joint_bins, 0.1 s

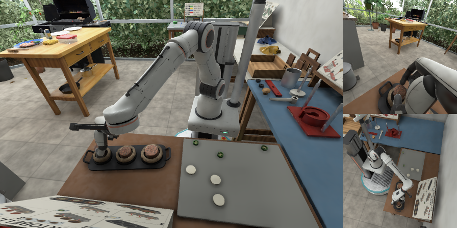R joints 24 26 87 -72 88 119, 562 -416 71, 24 -34 -91, -81 -59 1, 19, tips 24 38 155, 24 93 157, 9 64 89, -15 61 80, -31 59 72. Torso joints 340. Camera 890 -6 580, -75 -22 -63, -25 97 -3

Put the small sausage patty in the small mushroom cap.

128 128 128 128 127 129 6 128 128 128 128 128 128 128 128 128 128 128 128 128 128 128 128
